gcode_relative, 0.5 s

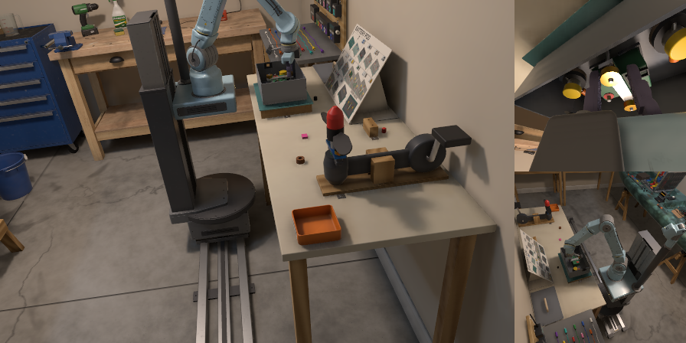R 435 -189 950, -1 0 -100, -30 -95 1, 33. Base. Camera 226 -1924 1539, 1 85 -52, 99 -7 -11

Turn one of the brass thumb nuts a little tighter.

G91 G1 X3.5 Y-3.4 Z0.8 A-0.4 B-0.1 C-22.4 S0.1
